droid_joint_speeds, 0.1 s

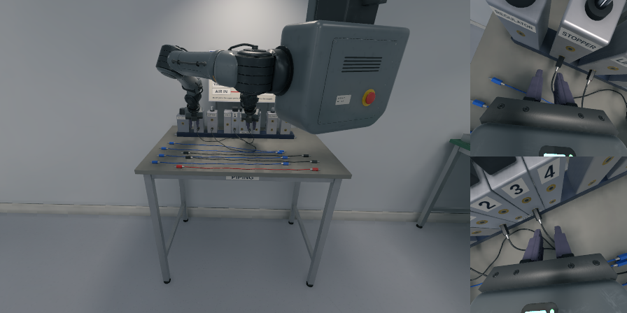R joints 98 -5 -121 75 -76 -11 30, 572 -39 102, 40 -31 -86, -62 -79 0, 25. L joints 95 33 -120 70 -39 -2 -60, 714 265 102, 50 -9 -86, -19 -98 0, 26. Torso joints 618. Base. Camera -524 539 504, 82 -36 -44, -39 -92 2

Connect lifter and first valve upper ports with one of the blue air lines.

[0.23, -0.37, -0.33, 0.09, -0.16, 0.79, 1.38, 0.73, -0.01, 0.07, 0.12, 0.06, -0.39, -0.44, 0.82, 0.73, -0.004, 0.000, 0.000, 0.00]
